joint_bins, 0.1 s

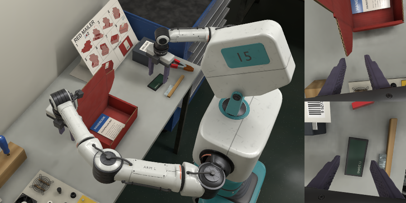R joints 70 57 -75 89 79 -88 -49, 492 -350 45, 0 0 -100, -99 16 0, 73. L joints 96 26 -95 58 -81 83 -60, 625 193 154, 9 -11 -99, -100 2 -9, 45. Torso joints 392. Base. Camera -9 868 1477, 25 -58 -78, -89 -46 6

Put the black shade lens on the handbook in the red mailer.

125 128 127 127 126 132 127 145 128 128 128 128 128 128 128 90 128 128 128 128
